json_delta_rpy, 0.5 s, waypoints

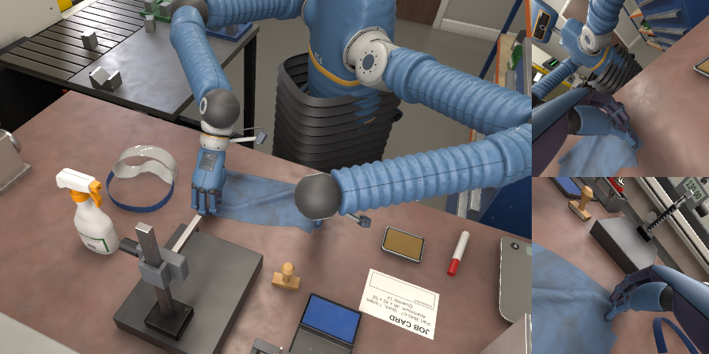R 634 482 15, -3 -3 -100, 63 78 -4, 16, tips 14 24 144, 23 56 142, 6 55 142, -11 55 138. L 413 598 20, -7 -10 -99, 57 81 -12, 32, tips 14 -18 144, 23 -65 142, 6 -65 142, -11 -65 137. Camera 782 1090 769, -28 -63 -73, -93 37 4

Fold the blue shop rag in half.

{"right": {"position": {"x": 0.4, "y": 1.0, "z": -3.8}, "rotation": {"roll": -0.1, "pitch": 0.0, "yaw": 0.0}, "grip": 0.00, "thumb": {"thumb_x": 0.8, "thumb_y": 7.3, "thumb_z": -1.1}, "index": {"index_x": 0.0, "index_y": -7.9, "index_z": -0.1}, "middle": {"middle_x": 0.0, "middle_y": -9.7, "middle_z": 0.1}, "ring": {"ring_x": 0.0, "ring_y": -11.8, "ring_z": 0.1}}, "left": {"position": {"x": 18.5, "y": 19.5, "z": -5.0}, "rotation": {"roll": 0.2, "pitch": -0.2, "yaw": -0.1}, "thumb": {"thumb_x": 0.6, "thumb_y": 0.1, "thumb_z": 0.0}, "index": {"index_x": 0.6, "index_y": 0.7, "index_z": 0.5}, "middle": {"middle_x": 0.0, "middle_y": 0.1, "middle_z": -0.5}}}
